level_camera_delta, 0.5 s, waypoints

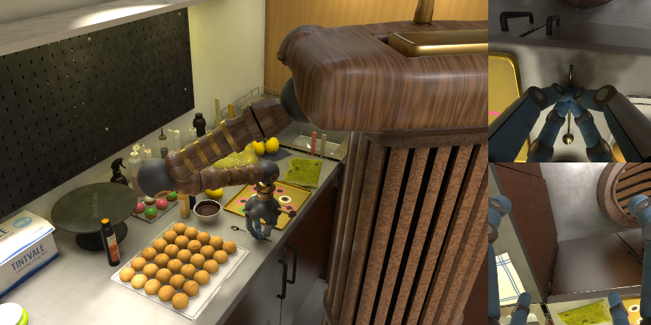R 701 805 1394, 0 100 0, -100 0 -9, 195, tips 0 -110 179, 109 0 179, 0 109 179, -109 0 179. L 56 1016 1184, -7 100 4, 33 6 -94, 1, tips 0 11 179, 10 1 179, -1 -10 180, -10 -1 180. Base. Camera 1035, 0 51 86, 100 0 0

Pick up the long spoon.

R500499499t500500500i500500500m500500500r500500500 L498494500500500500499t500493496i489499494m501512493r513500493 B500500500
